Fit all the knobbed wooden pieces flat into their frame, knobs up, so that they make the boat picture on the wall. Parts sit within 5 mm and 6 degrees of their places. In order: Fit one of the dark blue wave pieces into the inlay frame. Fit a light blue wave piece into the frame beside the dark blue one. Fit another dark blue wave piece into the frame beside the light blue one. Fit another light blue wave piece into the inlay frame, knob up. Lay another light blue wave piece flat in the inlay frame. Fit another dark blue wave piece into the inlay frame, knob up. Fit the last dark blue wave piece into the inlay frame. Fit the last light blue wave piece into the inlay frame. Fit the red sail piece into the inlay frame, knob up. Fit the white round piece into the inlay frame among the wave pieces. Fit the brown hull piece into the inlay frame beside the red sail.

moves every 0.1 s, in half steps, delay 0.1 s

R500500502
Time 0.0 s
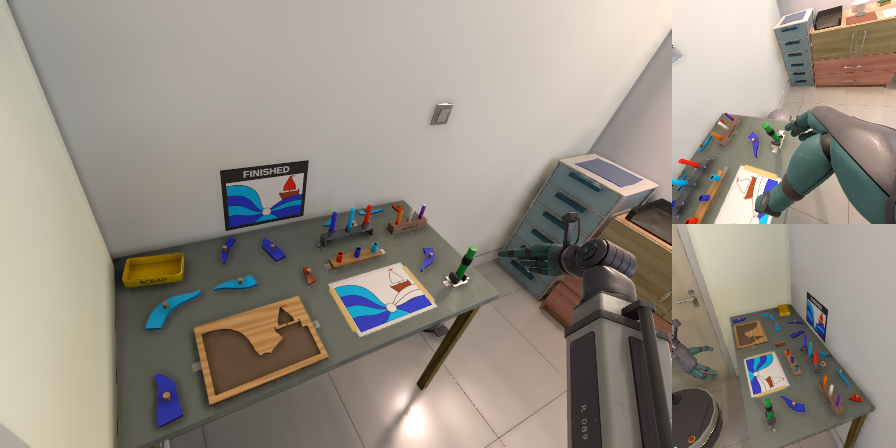C538 R633627404443562554581533549093t515490622i521603619m504605623r487605619l472601598e631597338

hold
Ri501500500r500493502l500498501
Ri502500500m501500500r500464501l501481507
Rm502500500r501442485l504457503
Rm502500500r503439464l509440482
Ri501500500r504461461l509451468
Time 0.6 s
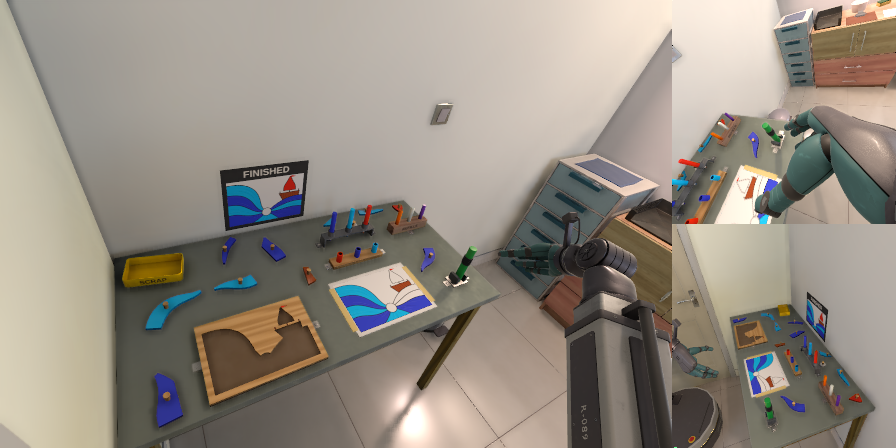C538 R633627404443562554581533549093t515490622i523603619m505605623r487571621l473582605e631597338

Rr503483472l507474470
Rl503492483
Rr500499495
B502499500
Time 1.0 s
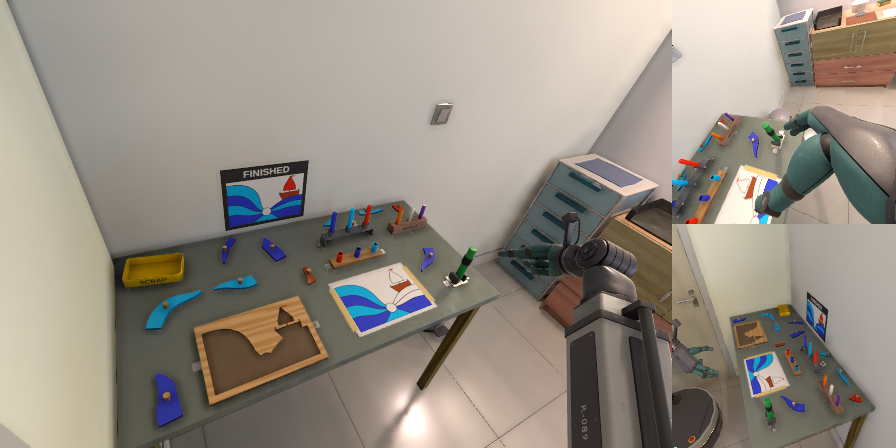C538 R633627404443562554581533549093t515490622i524603619m506605623r491532581l481533573e631597338

Rr500500498l501500499 B508495500
B515489500
B523483500
B531478500
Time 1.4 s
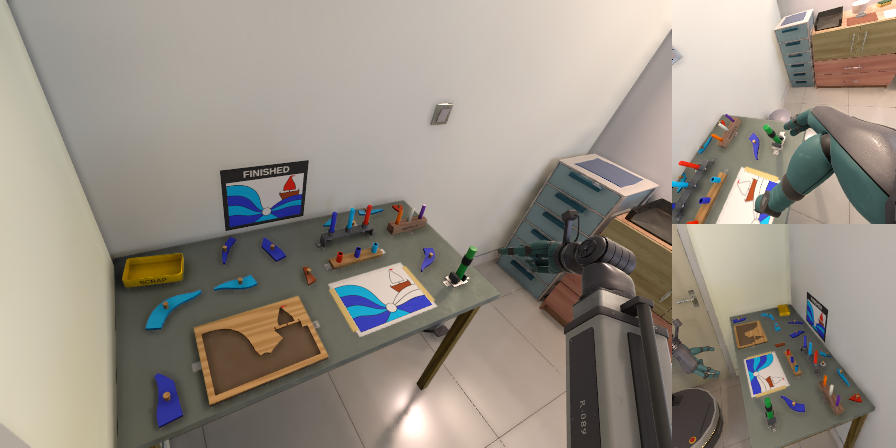C538 R634627407443562554581532549093t515490622i524603619m506605623r491532579l482532571e633597342

B538473500
B543469500
B548466500
B552463500
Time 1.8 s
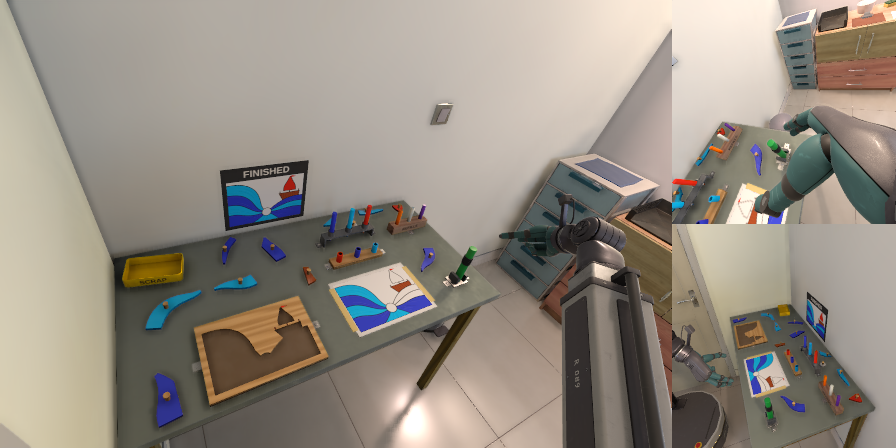C538 R643627424443562554581532549093t515490622i524603619m506605623r491532579l482532571e641597359

B555461500
B558459500
B559458500
B558459500
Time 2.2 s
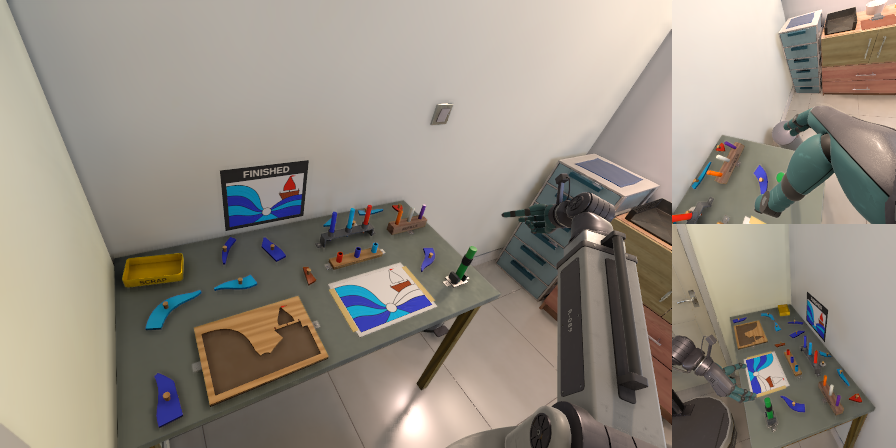C538 R654627450443562554581532549093t515490622i524603619m506605623r491532579l482532571e652597384

B556460500
B553462500
B549465500
B545468500
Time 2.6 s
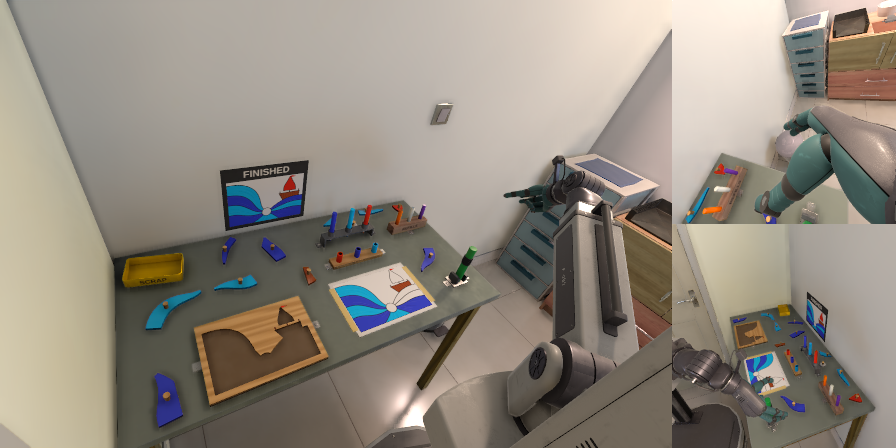C538 R667627477443562554581533549093t515490622i524603619m506605623r491532579l482532571e665597411

B540471500
B534476500
B527481500
B519487500
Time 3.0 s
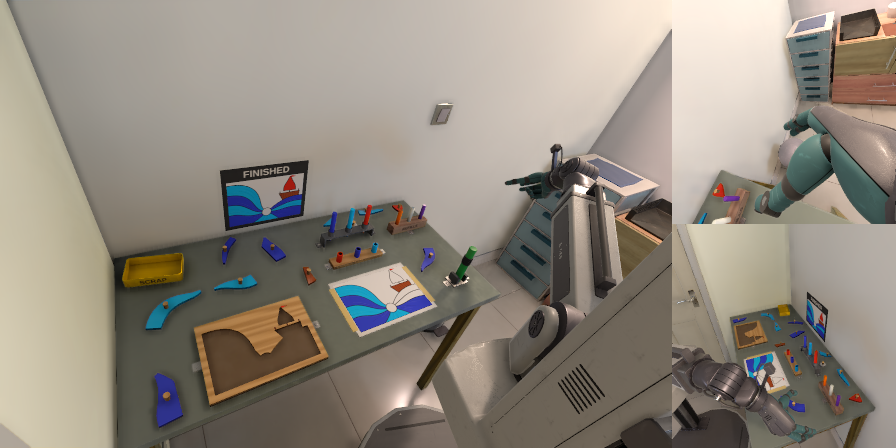C538 R676627496443562554581533549093t515490622i524603619m506605623r491532579l482532571e674597430

B511492500
hold
hold
hold
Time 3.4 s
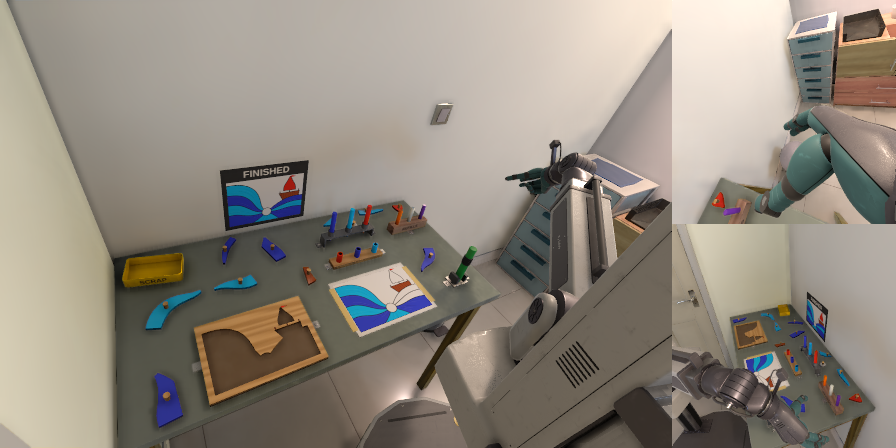C538 R679627502443562554581533549093t515490622i524603619m506605623r491532579l482532571e677597436

hold
hold
R486500503500496498500t500503500i500498501m500497500
R466498503502490496500t500506500i500495502m500494500
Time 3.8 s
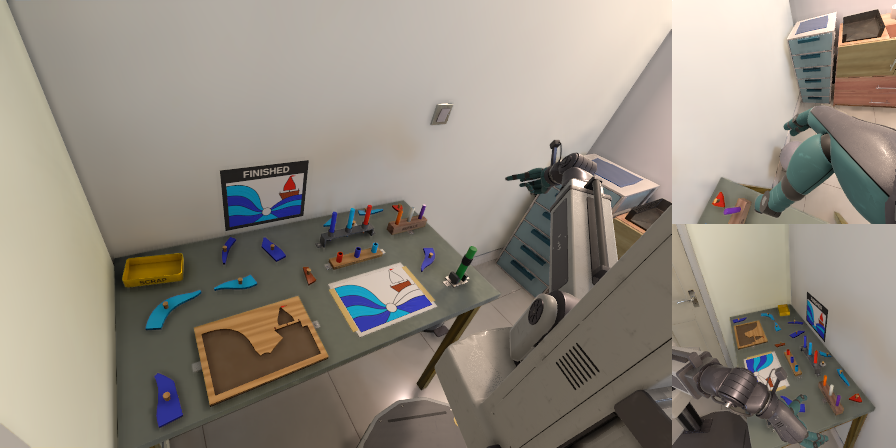C538 R679627502443562554581533549093t515490622i524603619m506605623r491532579l482532571e677597436

R437496509505482492500t500509500i500492502m500491500
R412494514507476491500t500511500i500490503m500489500
R398492519509470491500t500511500i500491502m500489500
R394492521509468491500t500511500i500493502m500489500
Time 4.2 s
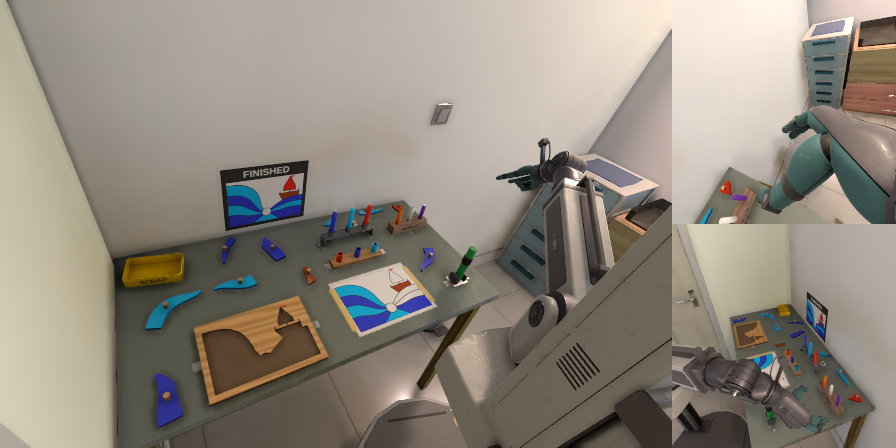C538 R666626503440563549576527559081t515499622i524595621m506596623r491532579l482532571e669597436

R392494519509468489500t500510500i500492501m500489500
R390494515509470489500t500508500i500491500m500489500
R391496509509470491500t500506500i500489500m500489500
R389500504509468493500t500505500i500490500m500495500
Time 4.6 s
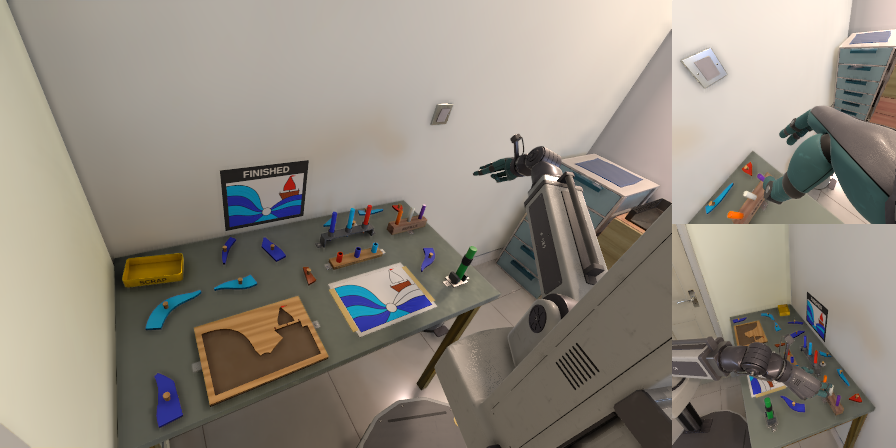C538 R643625506436566539563517576057t515512622i524585623m506582623r491532579l482532571e656597439

R390502500509468493500t500505500i500496500m500495500
R392504499509470493500t500506500i500495500m500497500
R392508493509472493500t500498500i500497500
R393510489509472493500t500501499i500494499m500496499r500499496l501499497
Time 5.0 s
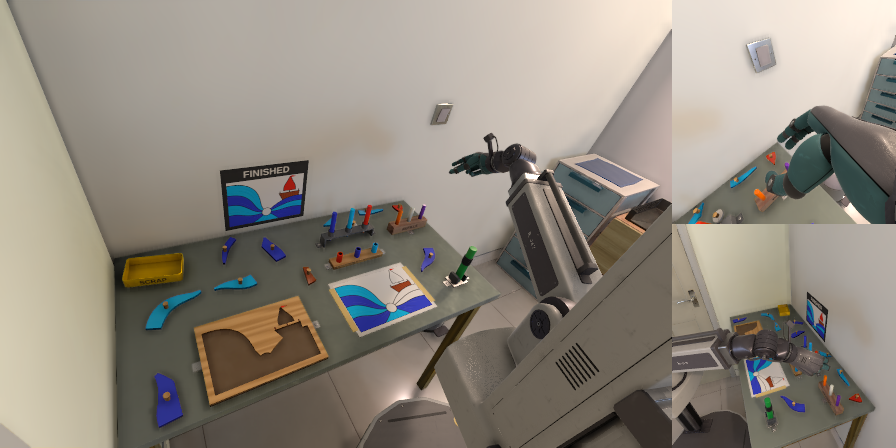C538 R620625505432568528545508589042t515518622i524576623m506575623r491532579l482532571e643598441

R393512485509470493500t500498500i500499500m500499500r500500499l501500500
R393514483509470493500t500503500l500500501
R394518477507470493500t500502500i500501500
R396522473507472493500t500507499i500497500m500497499r500499498l501500499
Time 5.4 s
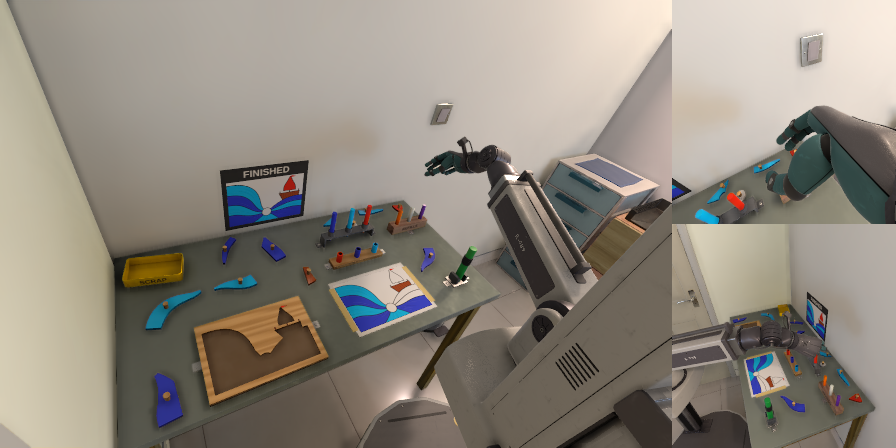C538 R597628502432571519526500597040t515518622i524573623m506572623r491531578l482532570e629601440

R398524469507472493500t500503500i500501500m500501500r500499500l501501500
R400526467507472493500t500503500i500499500m500499500r500500499l501500500
R405530464507472493500t500500501i500502500m500502500r500500501
R407532460507472493500l500500501
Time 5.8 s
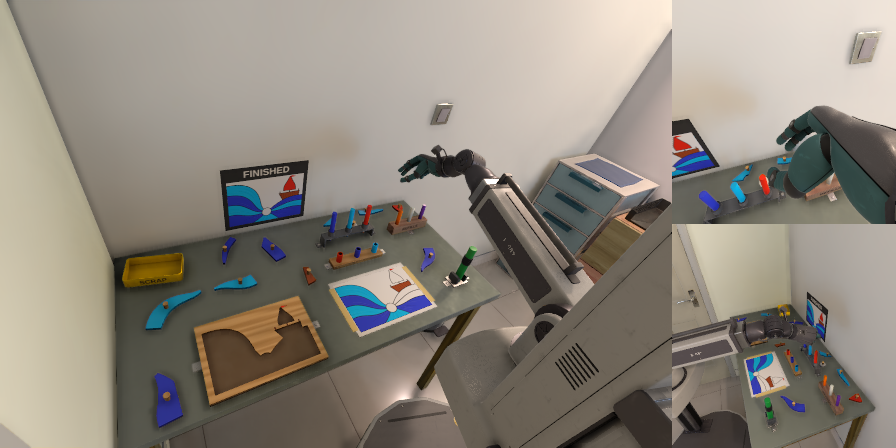C538 R575633494434574509506494600035t515522622i524572623m506572623r491531578l482532570e616605439

R408536456507472493500t500499500i500501500
R410540454506472495500
R409540458506472495500
R407542466507472493500
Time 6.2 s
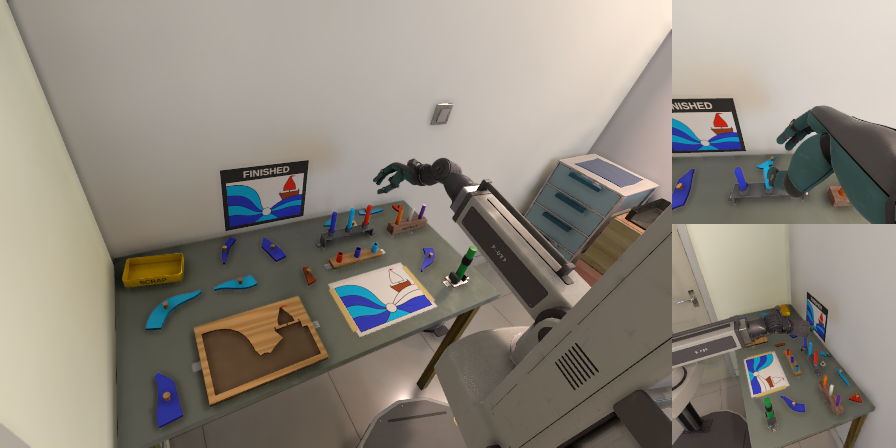C538 R555641485437578500486488598036t515522622i524573623m506573622r491531579l482532570e603610435

R404544472509474493500
R406548474507474493500
R406550476507474493500
R408550478507474493500
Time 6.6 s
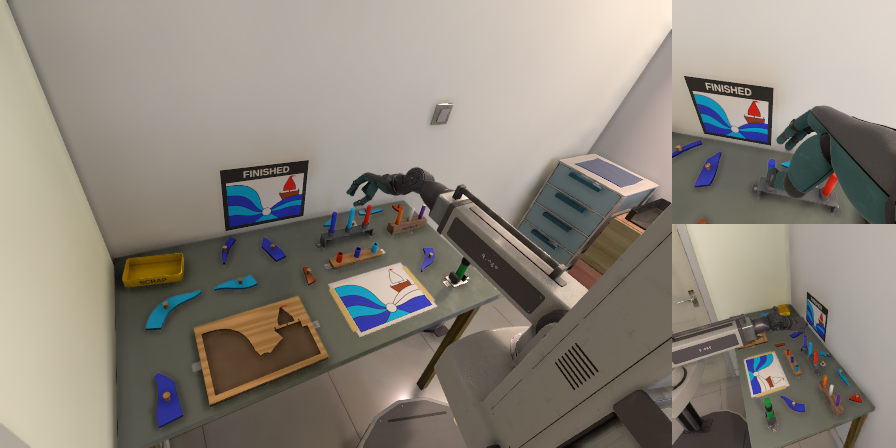C538 R535650477443582493466484593036t515522622i524573623m506573622r491531579l482532570e589617435

R408554478508476495500
R407554480508476495500
R409558480509478493500
R409558482509478493500
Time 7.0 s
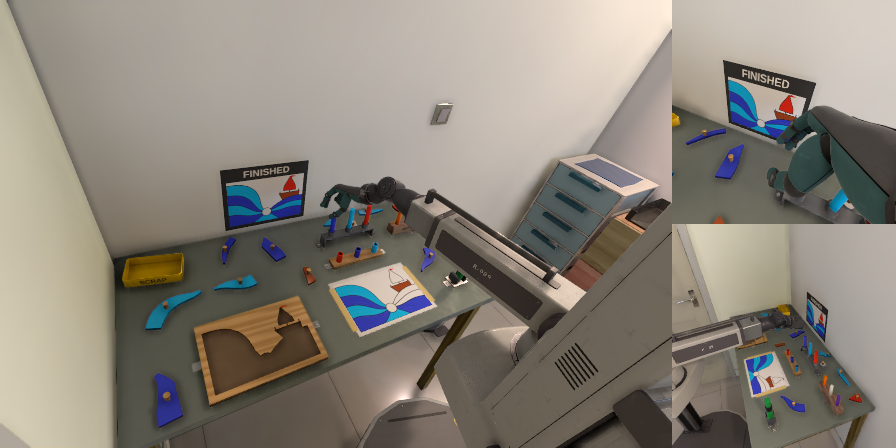C538 R515661472449585488449481584036t515522622i524573623m506573622r491531579l482532570e573625436

R411560482510478495500
R411560484510480495500
R413558484510480495500
R421554487508482497500
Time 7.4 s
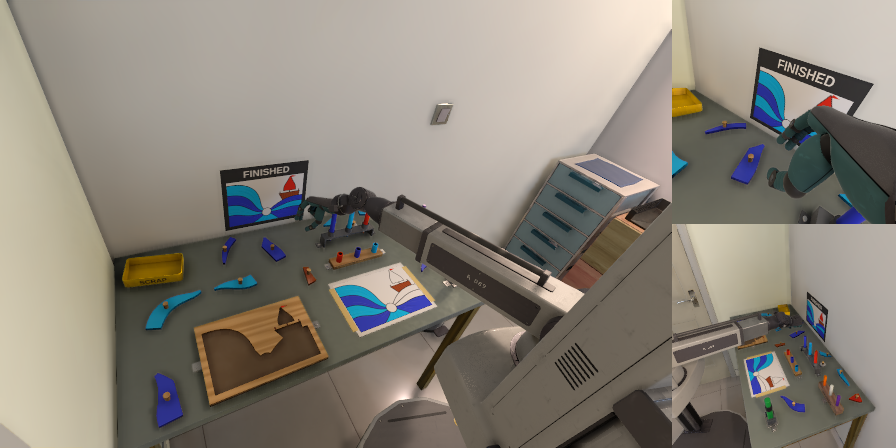C538 R496674467456589487436478574036t515522622i524573623m506573622r491531579l482532570e556635438

R440542493506486499500
R462528497504492498500
R484510499
R496502500
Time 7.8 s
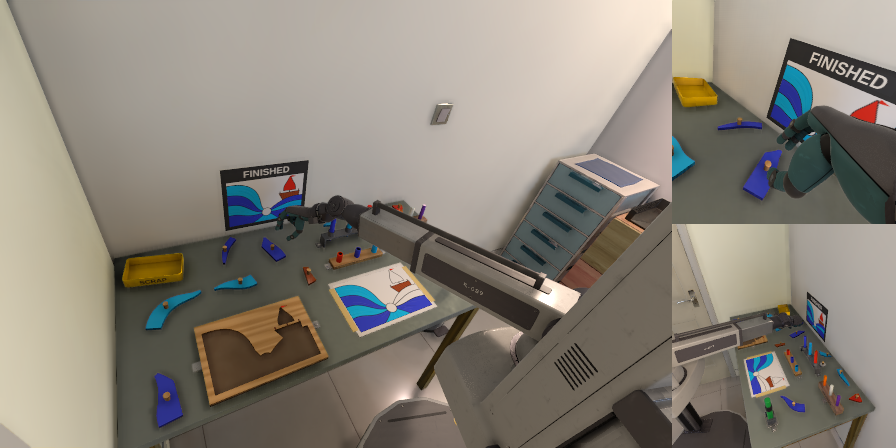C538 R482684465459590487428477565036t515522622i524573623m506573622r491531579l482532570e544642439

hold
hold
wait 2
R504500504
hold
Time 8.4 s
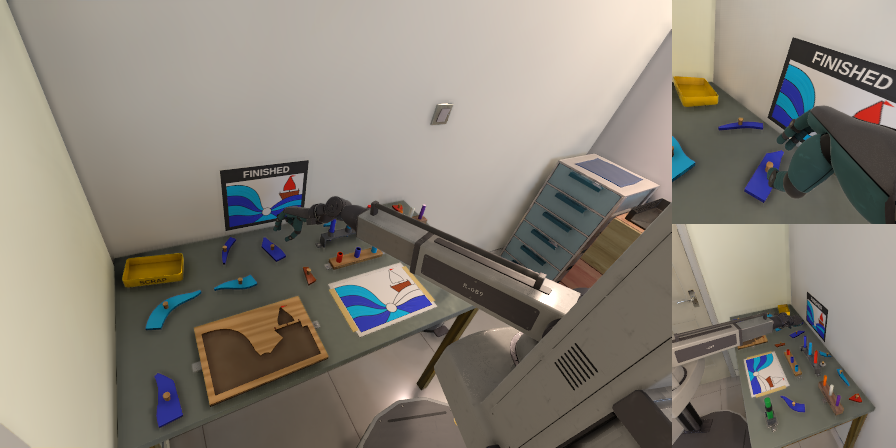C538 R482684465459590488428476565036t515522622i524573623m506573622r491531579l482532570e543643439

hold
hold
R496520504502504500500t500503500i500497500m500498500
R490542505502510500500t500504499i500499500m500499500r500500499
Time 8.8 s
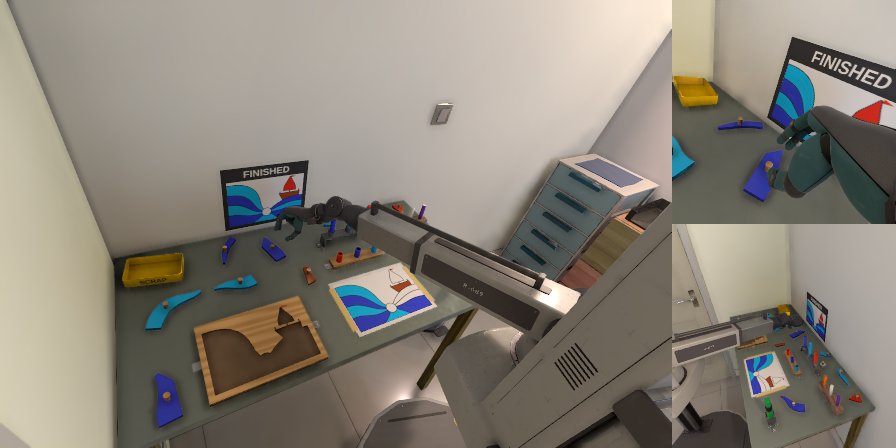C538 R482684465459590488428476566036t515522622i524573623m506573622r491531579l482532570e543643439

R479552508500516500500t500507499i500497500m500498500r500499496l501500497
R473548512500522502500t500501500r500500499l500501500
R477536510500520500500t500501500
R484522505500514500500t500504500i500497500m500498500r500500497l501500499
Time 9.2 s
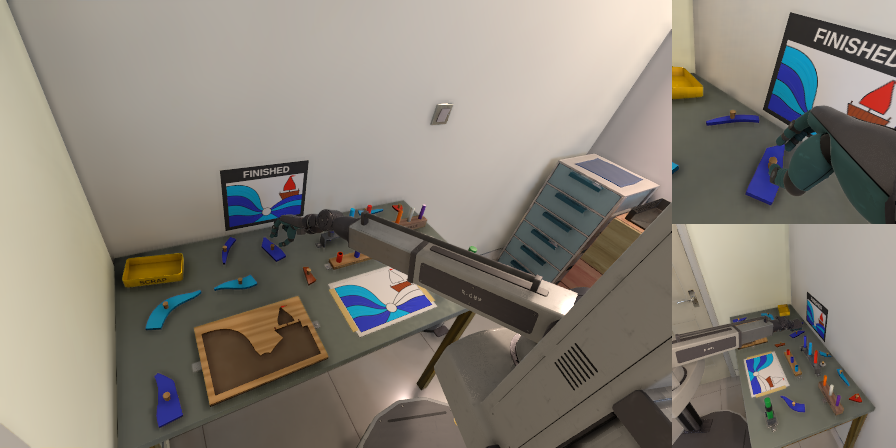C538 R477695467457590493437476574029t515526621i524570623m506571622r492531577l482532569e538651437

R494510503t500499500i500501500m500501500r500500501l501500501
Ri500501500m500499500
hold
hold
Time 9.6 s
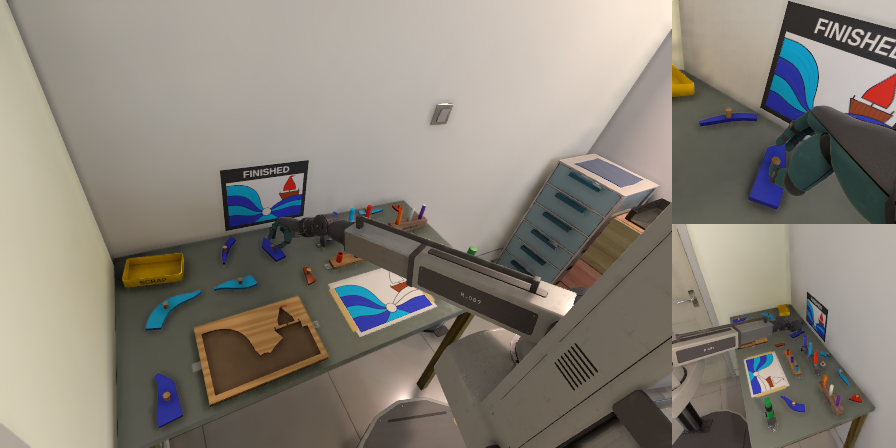C538 R475697467457590495440476577029t515526622i524570623m506571622r492531578l482532570e535654435

R497508506502502500500t500501500i500499500l500500501
R493518509t500504500i500495500m500497500
R491524509m500496500
R493526507t500504500i500495500
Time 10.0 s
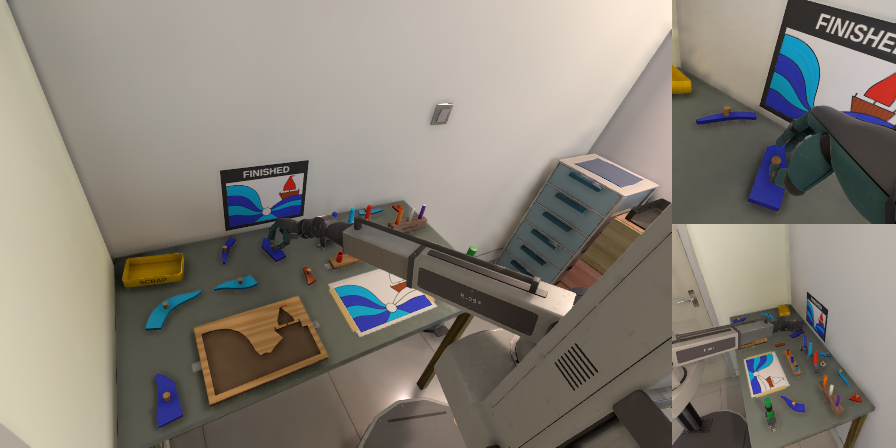C538 R474699468457590496441475577025t515528622i524567623m506568622r492531579l482532571e534656436

R498522504t500503501i500495500m500496501
R500516504t500503500i500495499m500496500
R500508502t500504500i500495499m500496500
R500504502t500505500m500495500
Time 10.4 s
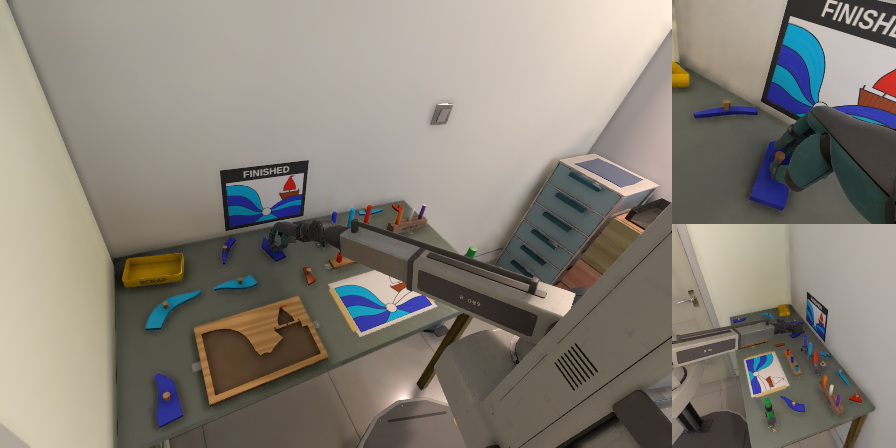C538 R473704469457590496441475577016t515531622i524561622m506563623r492531579l482532571e533660437

R502502500i500499500m500496500
Rt500504500m500496500
R502500502t500504500m500495500
Rt499500500i500499500m501497500
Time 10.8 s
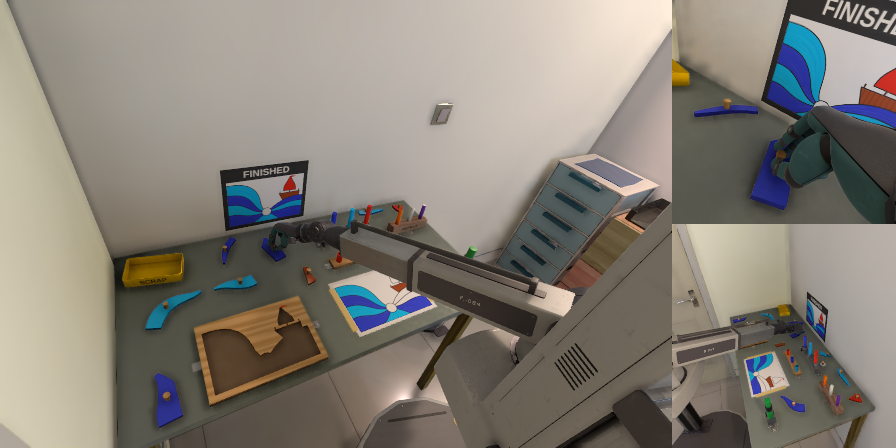C538 R473704469457590496441475577009t516535622i524560622m506559623r492531579l482532571e533661436

Rm500501500
Ri500497499
Rt500502499i499500500m500498499
Rt501507498i499498500m500495499r500500498l501500499
Rr500499496l501500497
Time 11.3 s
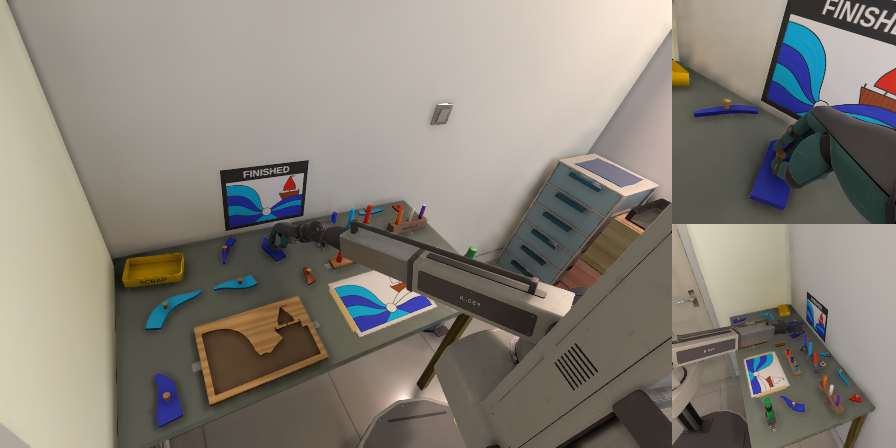C538 R473704469457590496441475577009t515535622i524559622m506559623r492531579l482532571e533661437

Rt500506498m500497499l501499496
R502494500r500499496l501499496
R502486500r500499496l501500497
R502474502r500499496l501500498
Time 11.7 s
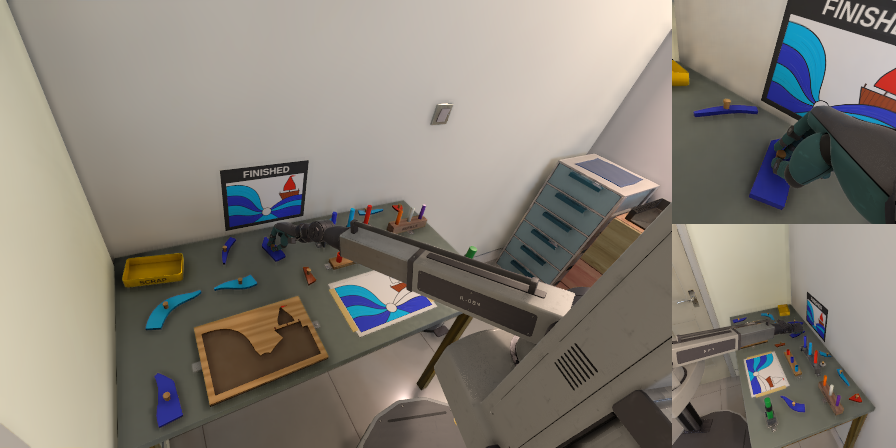C538 R473704469457590496441475577006t515536622i523559622m506557623r492530575l482531567e533660437

R500464502
R502460502
R502472500
R502486502
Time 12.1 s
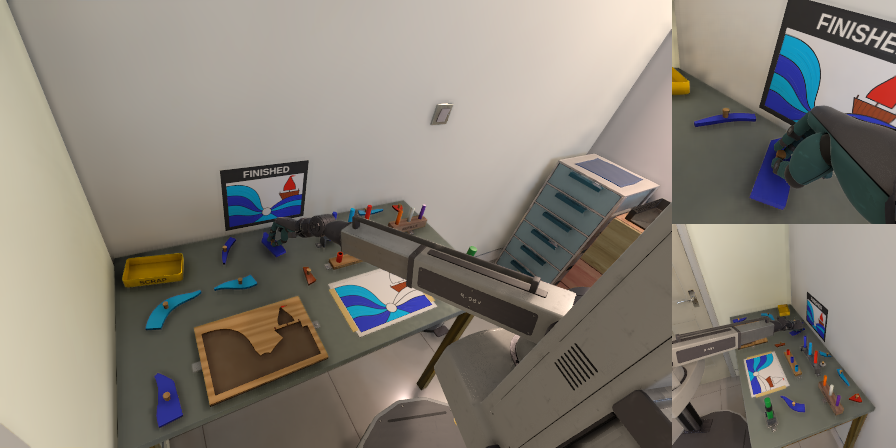C538 R473697469457590496441475577007t515536622i523559622m506557623r492529572l483531564e533655436

hold
hold
R502492500
R502484496500498502500
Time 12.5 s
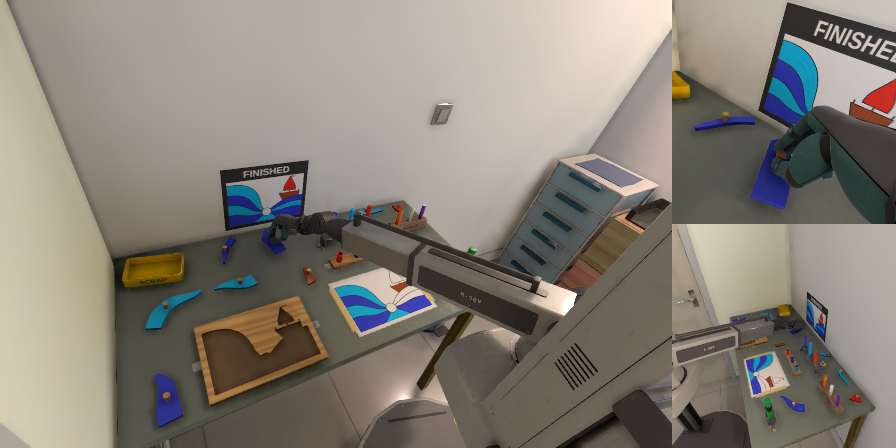C538 R473696469457590496441475577007t515536622i523559622m506557623r492529572l483531564e533653436

R508484479500492502500t500504499m500497499r500500498l501500500
R516488459500482500500
R524494434500472498500
R530496414498466500500
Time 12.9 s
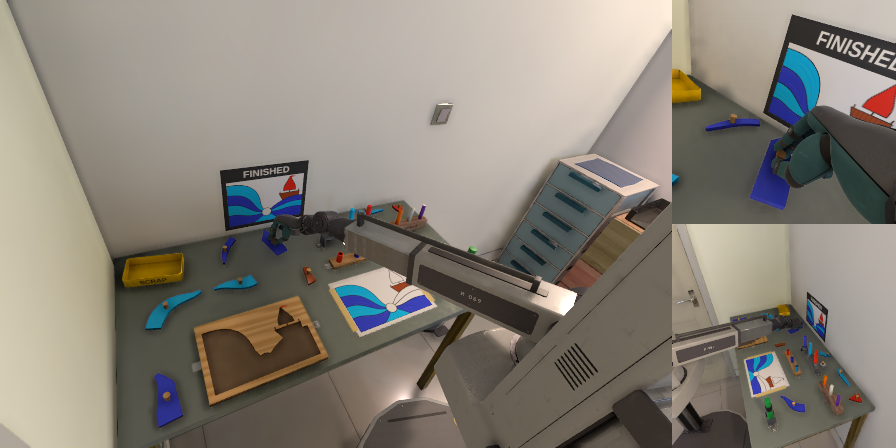C538 R475693464457590494436475573007t515536622i523559622m506557623r492529572l483531564e536651434

R533498402498462500500t501506498m500496498r500500498
R535498399498458500500r500500497l500500499
R535500399498458500500t501507498
R533500400498458500500
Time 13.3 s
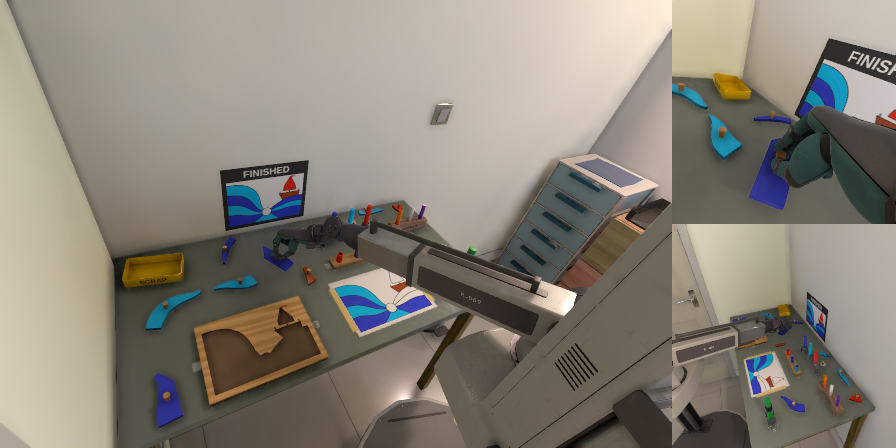C538 R481693444461591483419476554006t516536622i523559622m507557623r492529571l483531563e544650426

R533500400498458498500m499497499r499500497l501500499
R535498401498460498500
R535498401498460498500
R533498400498458500500
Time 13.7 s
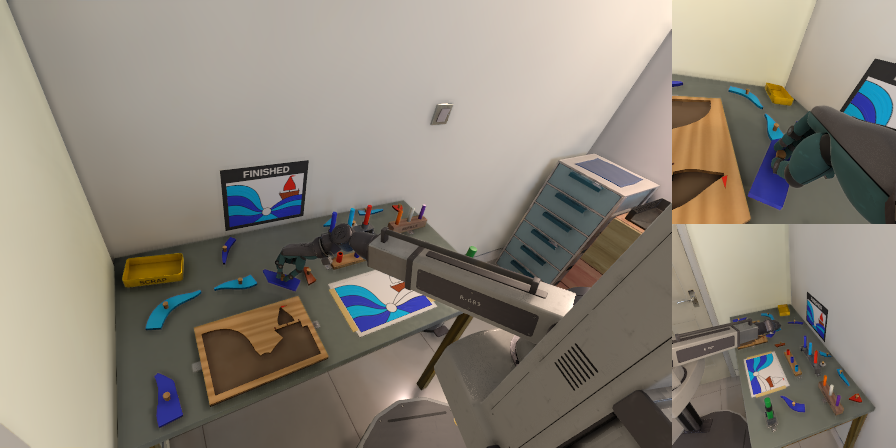C538 R488693422469591473407476528006t516537622i523559622m506557623r492529569l483531561e551649417

R533500398498458500500
R533500398498458498500
R533500398498458498500
R533498400498460498500
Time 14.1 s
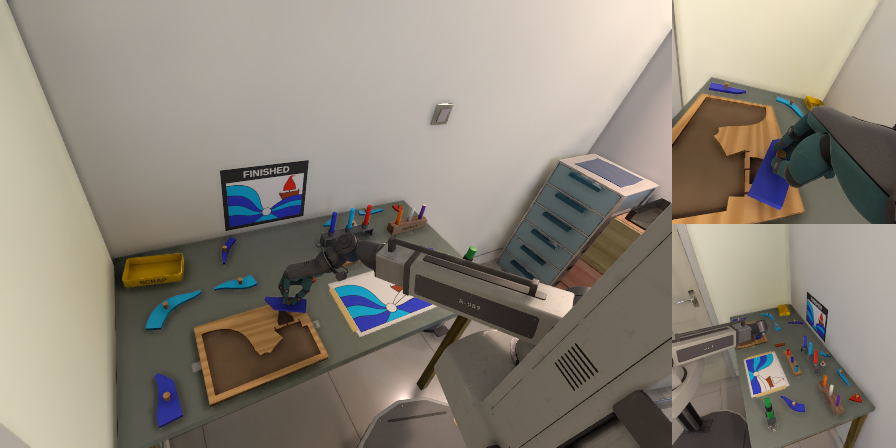C538 R495693400478591465403477500006t516537622i523559622m506557623r492529568l483531561e553649408

R533498402500460498500
R532500408500462498500t499505498
R524506428498470500500
R516512453498480500500
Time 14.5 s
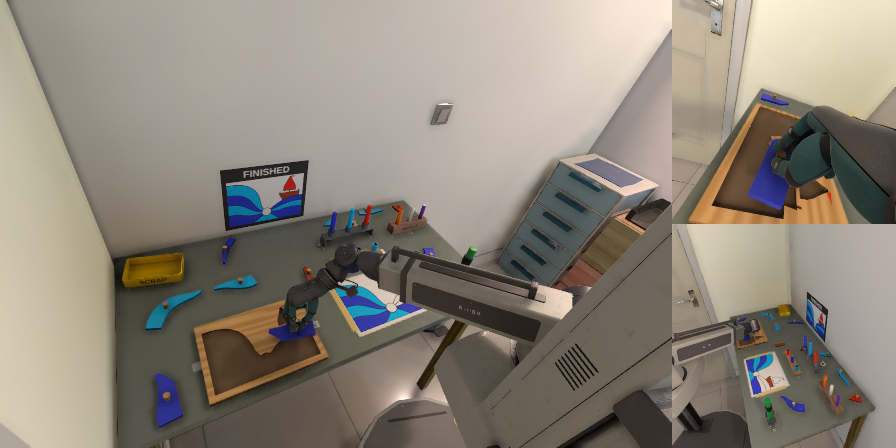C538 R502693380490592462406478473006t516537622i523559622m506557623r492529568l483531561e554648398

R508524479
R505532494498496498500
R502530500
R502520502
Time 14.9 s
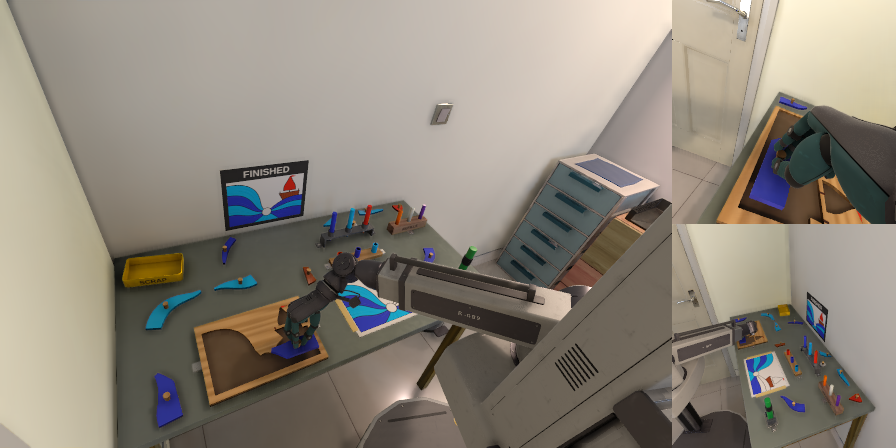C538 R504697373494592460409478464006t515536622i523559622m506557623r492529568l483531561e553652394

R502510502
hold
hold
R500498502
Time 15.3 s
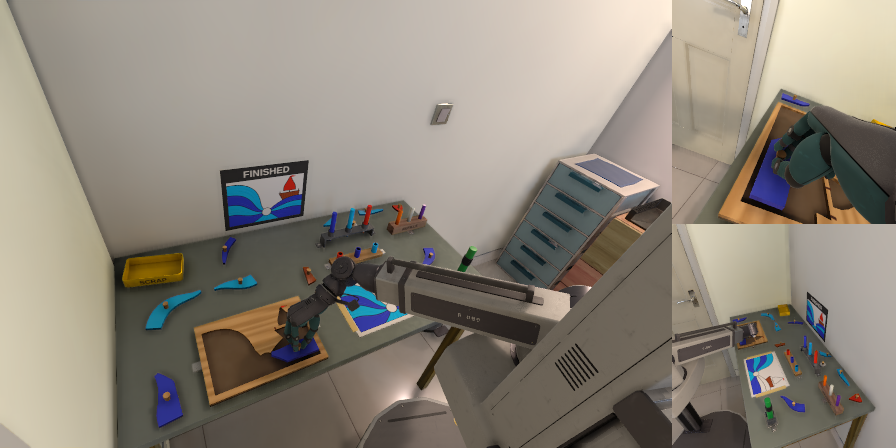C538 R505700373494591460409478464006t515536622i523559622m506557623r492529568l483531561e553654395

hold
hold
R504500500502500502500
R504502500504498502500
R502506500
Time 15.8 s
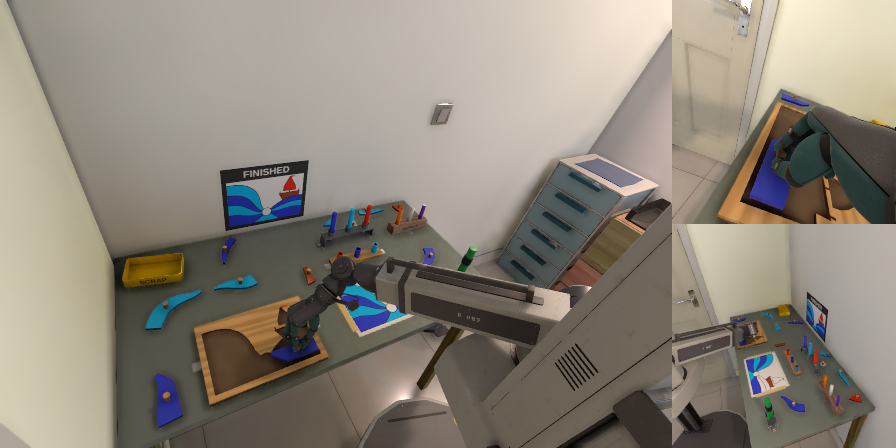C538 R504700373494592460409478464006t515536622i523559622m506557623r492529568l483531561e553654394

R502510502
R502510502
R502506502
R504502500
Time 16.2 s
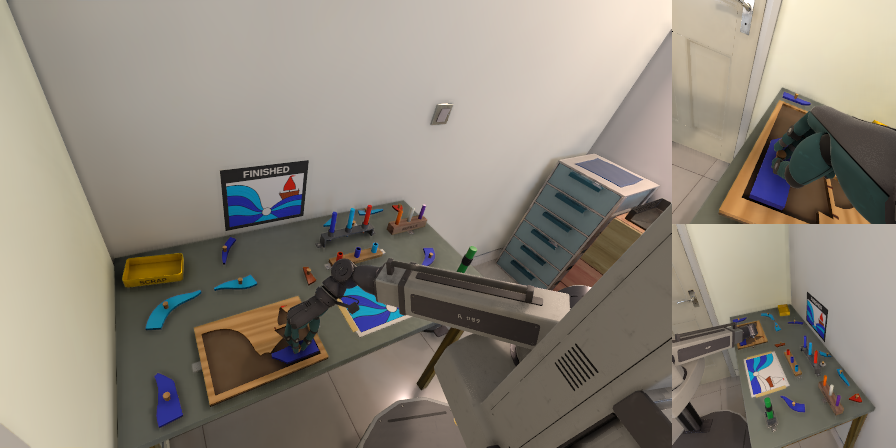C538 R505702373494592462410478463006t515536622i523559622m506557623r492529568l483531561e553656394

R508500499
R510500497
R508500497
R508500497
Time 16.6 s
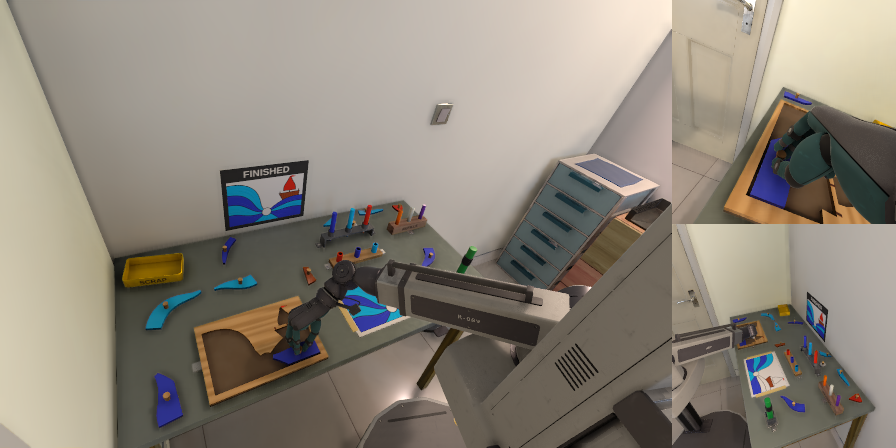C538 R506703372494592462410478463006t515536622i523559622m506557623r492529568l483531561e554656394

R508500497
Rt501504499r500500499
Ri500497499m500495498
R504500502
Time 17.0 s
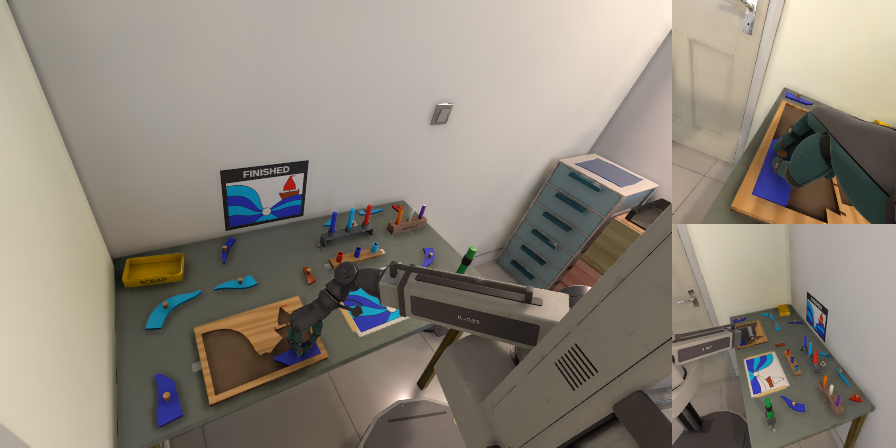C538 R507703371494592462410478463006t515537622i523559622m506558623r492529568l483531561e555656393

hold
Ri500498499m500496498
R504498500t500501500i500499500m500499500l501500500
Rt500499500i499500500m500501500r499500500l499500500
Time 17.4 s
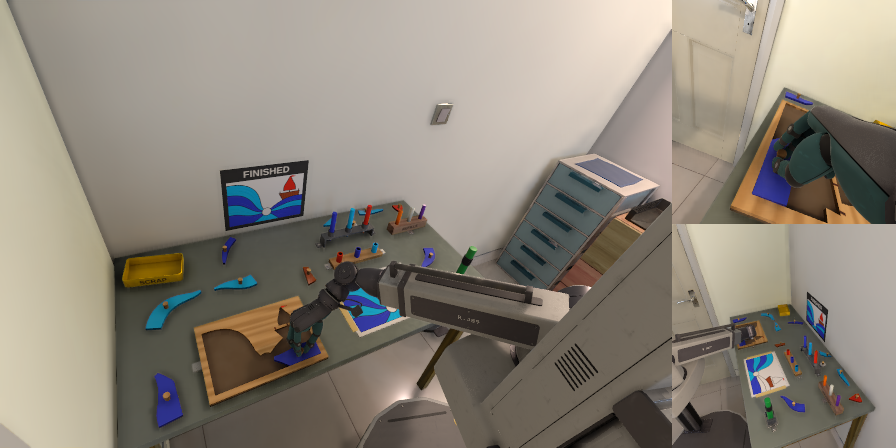C538 R507703371494592462410478463006t515538622i524559622m506558623r492529568l483531561e555656393

R504498502i500501500r500500501l500500501
R502498502t500498500m500501500r501500500l501500500
R502496502i500501500r501500500l501500500
Rt500496500i500503500m500503499r500500499
